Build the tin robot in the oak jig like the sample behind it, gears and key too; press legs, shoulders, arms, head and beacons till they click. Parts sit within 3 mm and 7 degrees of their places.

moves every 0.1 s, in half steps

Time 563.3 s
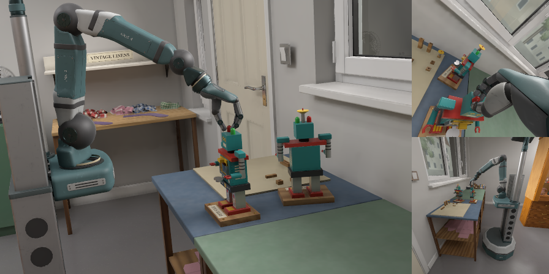C512 R513569595505600499598495482013t514532624i524561625m506560625e402482611

Rt501497500i500505500m500506500
Ri500502500
R500498500
R500482500
R500464500
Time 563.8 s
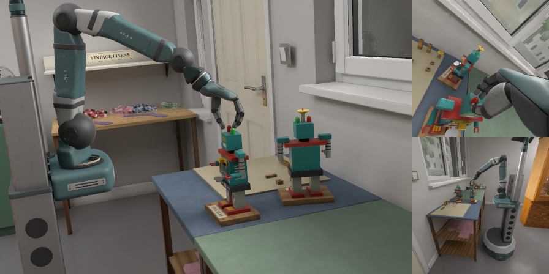C512 R513566595505600499598495482020t515530624i524564625m506565625e402482611

R500458500
R500464500
R500480500
hold
hold
hold
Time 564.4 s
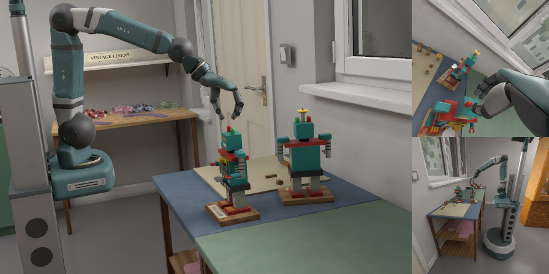C512 R513560595505600499598495482020t515530624i524564625m506565625e399481612

Rt500490500i500510500m500510500
hold
hold
hold
hold
hold
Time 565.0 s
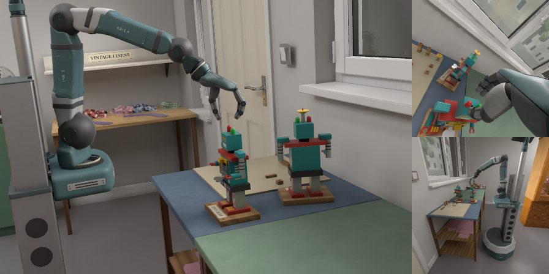C512 R513560595505600499598495482039t515520624i524574625m506575625e399481612

R491504505498500496500
R472512514499498489500
R465518516498498486500
R473522515499498489500
R485526509
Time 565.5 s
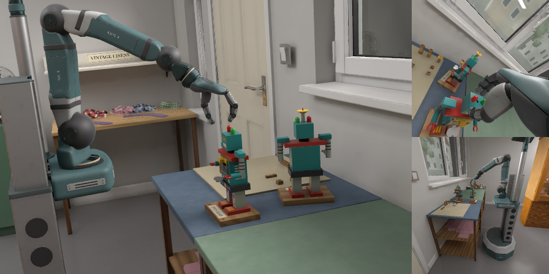C512 R507564598513599498598486484039t515520624i524574625m506575625e392481613

R495524504
R499518502
R499518502
R499518502
R499518502500500503500m500501502
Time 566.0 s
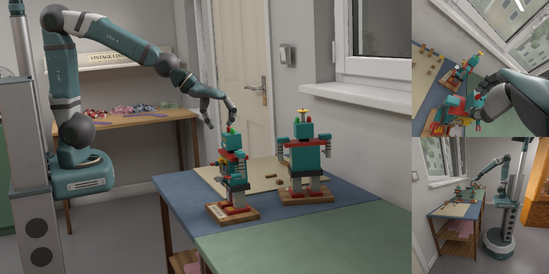C512 R507567598515599498598485484039t515520624i524574625m507574623e392481613

R500514500m500501503
R500510500
R500506500m500501503
R500504500m500502503
R500502500
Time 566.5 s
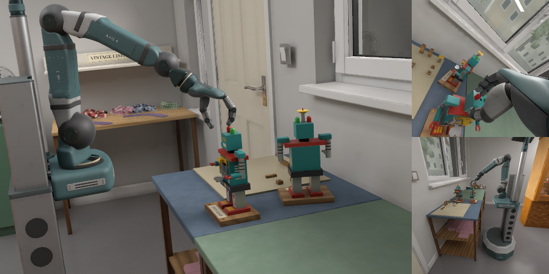C512 R507566598515599497598485484039t515520624i524574625m507574625e391481613

R502500501m499502502
R502494501
R500484500
R500474500m500500499
R500468500
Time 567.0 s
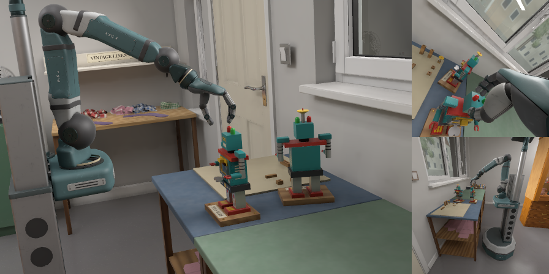C512 R507563598514599498598486484040t515520624i524574625m506575627e390482613

R500476500
R501488498
hold
hold
hold
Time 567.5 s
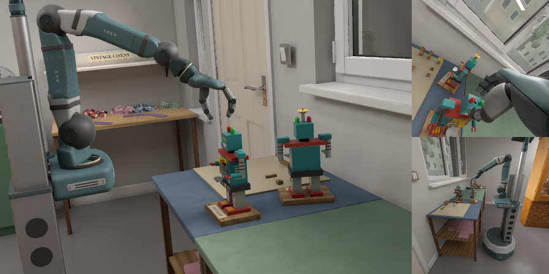C512 R507559598514599498598486484040t515520624i524574625m506575626e389482613

R505506496493492502500t500491500i500509500m500509499
R511512493486484505500
R516516489481480508500
R518518486478478508500
R518520486478476508500
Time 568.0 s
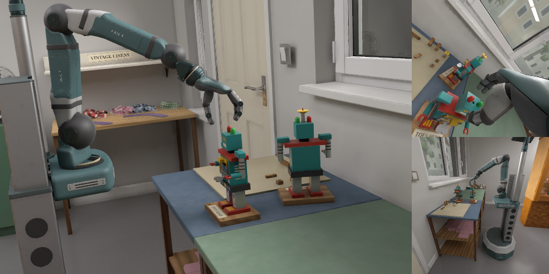C512 R510563595509598484600491502057t515511624i524583625m506584625e395481612

R518518486478476508500
R517518488479476507500
R516518489481478505500
R512514491485482506500
R508508493489488504500
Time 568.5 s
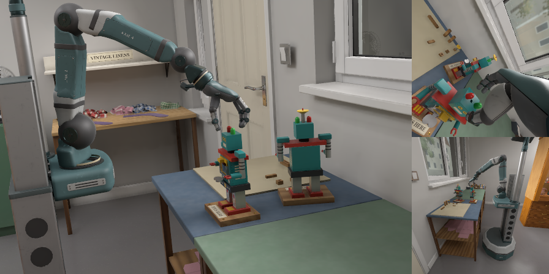C512 R514567592507595470597500523057t515511624i524583625m506584625e403482611

R504504495
hold
R500500500500500500500
hold
R500502500
R500518500
R500534500
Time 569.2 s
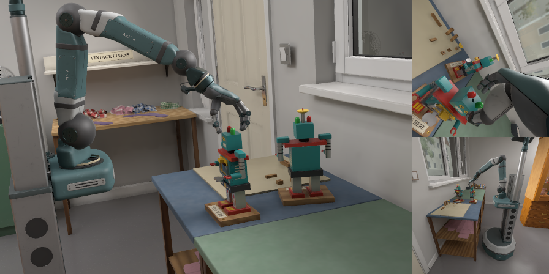C512 R515570591508595468597500524057t515511624i524583625m506584625e404482611

R500536500
R500528500
R500514500
hold
hold
Rt500506500i500495500m500495500
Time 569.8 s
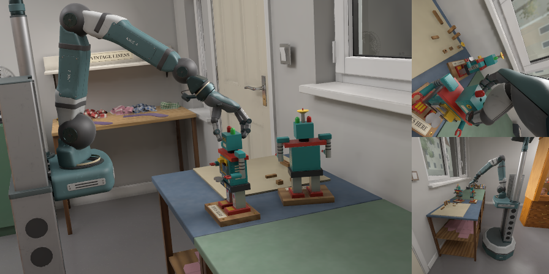C512 R515575591508595468597500524057t515511624i524583625m506584625e407482610

hold
Rt500506500i500495500
Rt500504500i500495500m500495500
Rt500504500i500495500
Rt500499500m500496500
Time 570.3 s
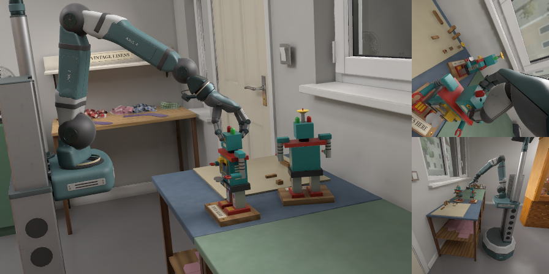C512 R515575591508595468597500524044t515516624i524575625m506576625e407482610

Ri500501500m500496500
Rm500495500
Rt500502500i500499500m501500500
Rt501509499i499495499m500498499
Rt501516498i499492499m500496498
Rt501516498m500493498
Rt501516498i499492499m500492498
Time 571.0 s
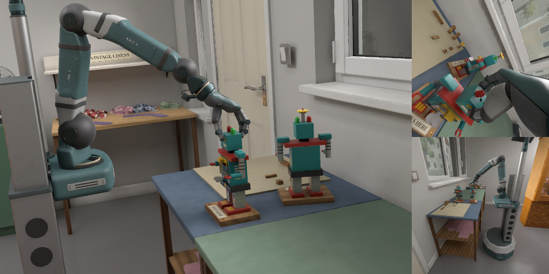C512 R515575591508595468597500524041t515518624i524575625m506575625e407482610

R499500502497498500500
R499498502497496500500
R500498500497496500500
hold
R500500500
hold
R500502500
hold
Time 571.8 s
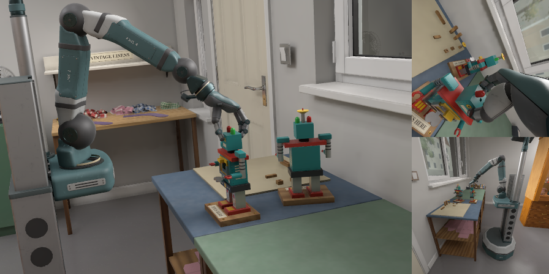C512 R515575591508594467597501526041t516518624i523574625m506574625e407482610

R500500500
hold
Rt500511498i500494499m500494499
Rt500504500i500498500m500498500
Rt500499500i500501500m500501500
Rt500497500i500503500m500503500
Rt500495500i500505500m500505500
Rt500495500i500506500m500506500
Ri500504500m500504500
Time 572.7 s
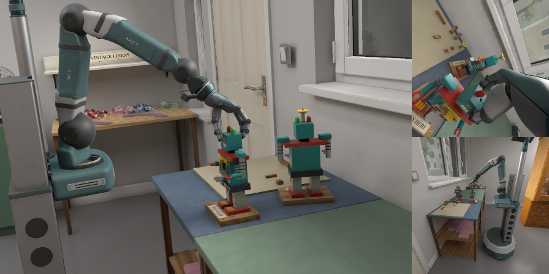C512 R515575591508594467597501526053t515513625i524580625m507580625e407482610

Rt500499500
R500496500
R500480500
R500464500
R500460500
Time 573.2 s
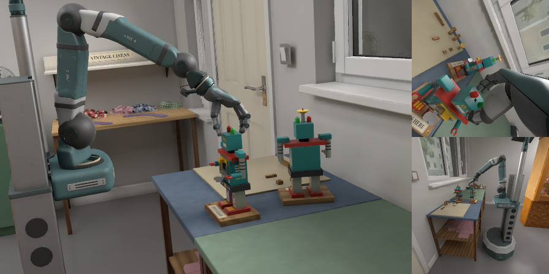C512 R515570591508594467597501526054t515512625i524581625m507581625e405482611

R500466500
R500480500
hold
hold
hold
R500506500t500498500i500502500m500502500
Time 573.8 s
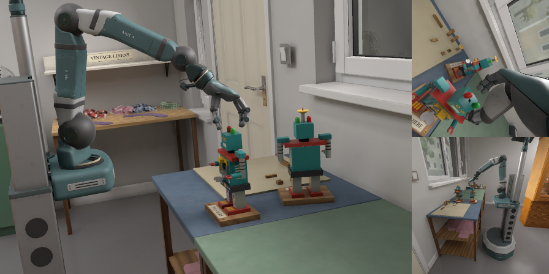C512 R515566591508594467597501526054t515512625i524581625m507581625e403482611

R500510500501502498500
hold
hold
hold
R500518500
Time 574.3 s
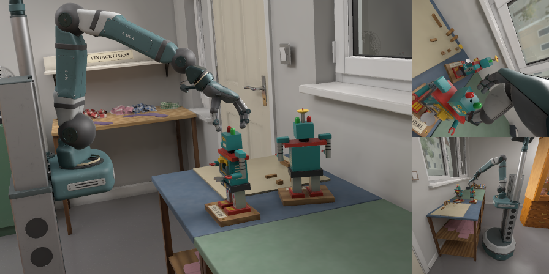C512 R515568591509594467597500525058t515510625i524583625m507583625e403482611

R500536500
R500536500
R500526500
R500516500
hold
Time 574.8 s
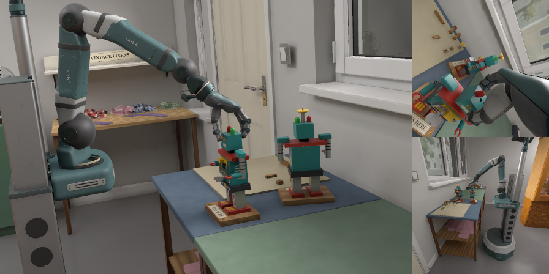C512 R515575591509594467597500525058t515510625i524583625m507583625e407482610

hold
hold
Rt500505500i500495500m500495500
hold
Rt500505500i500495500m500495500
Rt500504500i500495500m500495500
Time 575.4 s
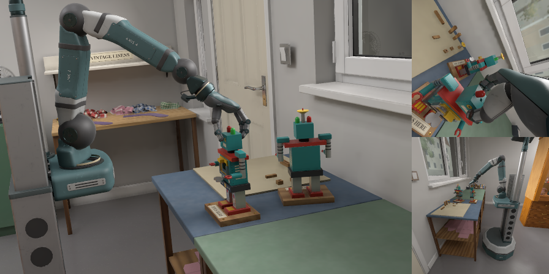C512 R515575591509594467597500525048t515515625i524578625m507578625e407482610

Rt500504500i500495500m500495500
Rt500504500i500495500m500495500
Rt499500500i500501500m500499500
Rt500506499i500498500m500498499
Rt501512498i499495499m500495498
Rt501516497i499492499m500493498
R500498500m499493498
R500498500497498500500t501516497i499491499m499491498
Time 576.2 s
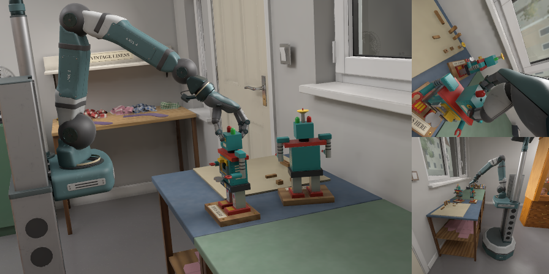C512 R515575591509594467597500526041t516518624i524575625m506575625e407482610

R500496500497496500500
hold
R500498500
R500500500
hold
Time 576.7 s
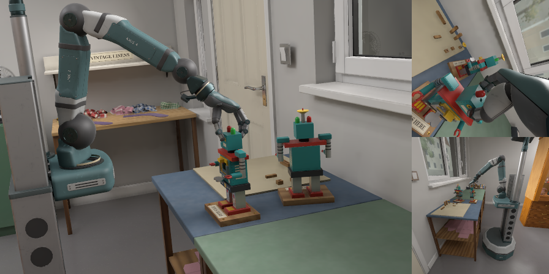C512 R515575591509594466596500527041t516518624i523574626m506574625e407482610

hold
Rt500508499i500496499m500496499
Rt500501500i500500501m500499500
Rt500498500i500502500m500502500
Rt500496500i500504500m500504500
Rt500494500i500507500m500507500
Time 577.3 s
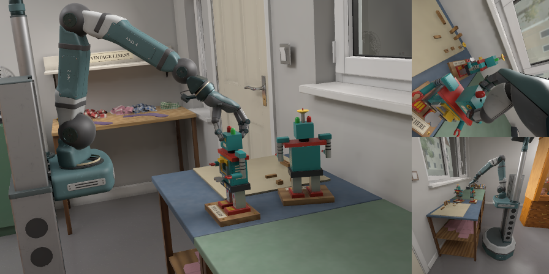C512 R515575591509594466596500527047t516515624i524577626m506577625e407482610

Ri500506500
Rt500498500i500503500m500503500
hold
R500490500
R500472500
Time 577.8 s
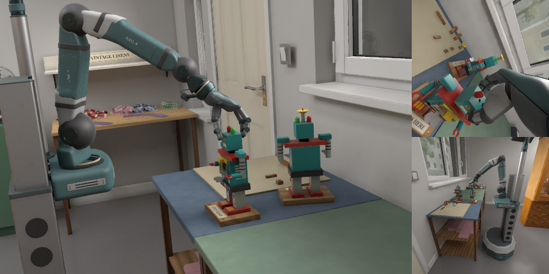C512 R515574591509594466596501527055t516512624i524582626m506581626e406482610

R498460499
R500462500
R500474500
R500488500
hold
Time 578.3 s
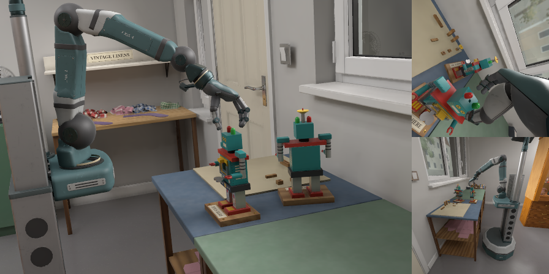C512 R515566591509594466596500527055t516512624i524582626m506581626e403482611

hold
hold
R524488518504500501500t500502500i500499500m500499500
R549474538507498501500
R566464551509498502500
R573460559510498500500
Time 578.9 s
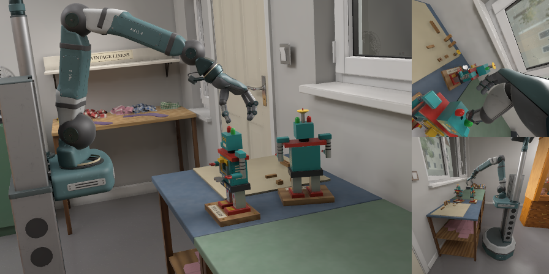C512 R523562598508595471596500528053t516513624i524581626m506581626e409483611

R576458562510500500500
R578464563512500501500
R578480566512500501500
R578500566512502501500
R573528562510502500500
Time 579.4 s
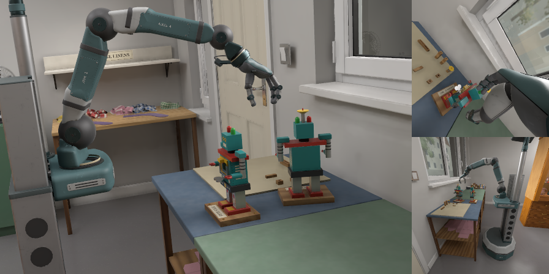C512 R544555615506598480596499527052t516513624i524581626m506581626e427488613

R567554557510502500500
R562568553510502500500
R560572549508502499500
R560574549507502501500
R559576548509504502500
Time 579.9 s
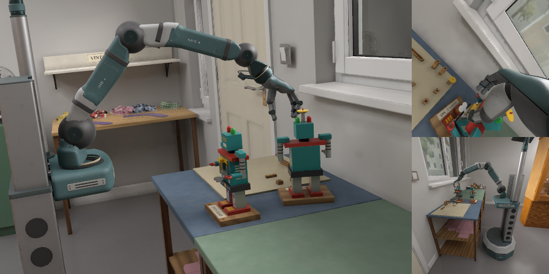C512 R562572629504599488597499525052t516513624i524581626m506581626e447499617

R559576548509504502500
R559574548507504501500
R560574549507504501500
R559574548509506502500
R557572547507506501500
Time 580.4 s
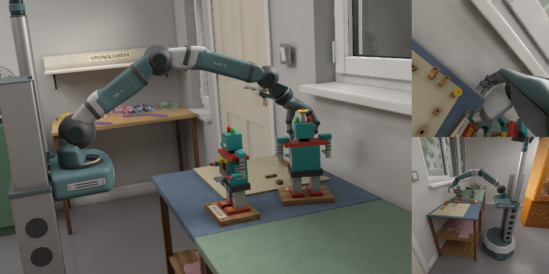C512 R578593643501600496598500521052t516513624i524581626m506581626e465520623

R554568544507504501500
R543556536506504499500
R532538524
R516518512503502500500
R505506504
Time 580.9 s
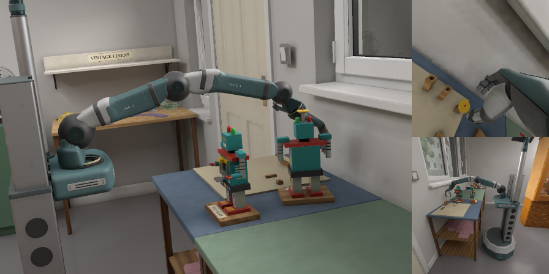C512 R588605651499600500598501518052t516513624i524581626m506581626e474540627

hold
hold
R500524500
R500548500
R498556499
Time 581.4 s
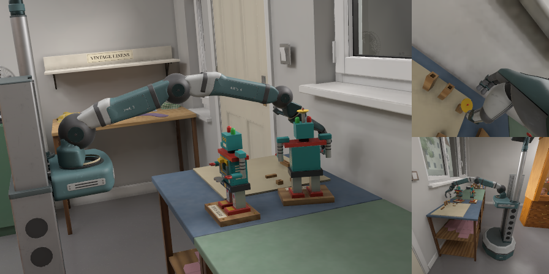C512 R588611651500600500598500517052t516513624i524581626m506581626e475542627

R498550499
R500540500
R501530498
R501516498
hold
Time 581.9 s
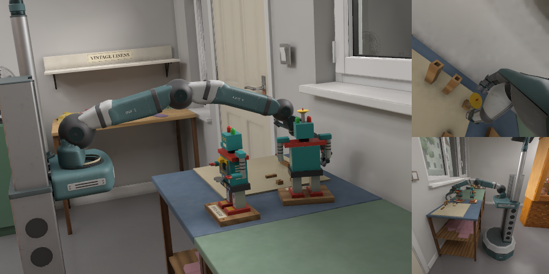C512 R588620651500600500598500517052t516513624i524581626m506581626e476546627

hold
hold
Rt499505500i500495500m500495500
hold
Ri500494500m500495500
Rt500504500i500493500m500495500
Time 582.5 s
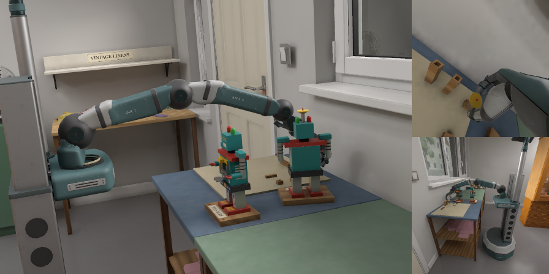C512 R588620651500600500598500517042t515518625i524575626m506575626e476546627

Rt500504500i500494500m500495500
Rt500504500i500493500m500495500
Rt500504500i500493500m500495500
Rt500505500i500493500m500495500
Rt500500499i500498499m500495500
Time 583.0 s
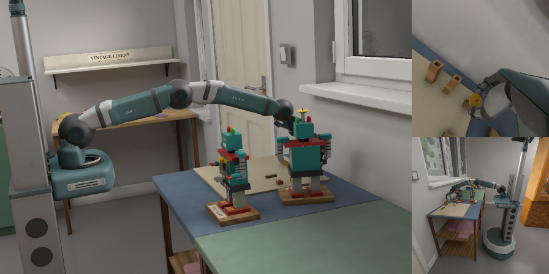C512 R588620651500600500598500517031t515522625i524567626m506568626e476546627

Rm500494500
Rt501505499i500495499m500499499
Rt501510499i500494499m500499499
R497486500t501508500m500500499
R498464499
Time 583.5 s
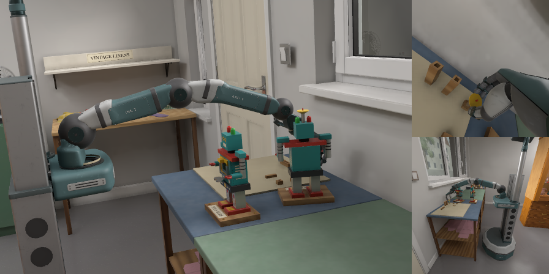C512 R588618651500600500598500517030t515521625i525566626m506567625e476545627

R489442491
R476426479498502499500
R463416469
R459412465500504500500
R456414466500506500500m500498499
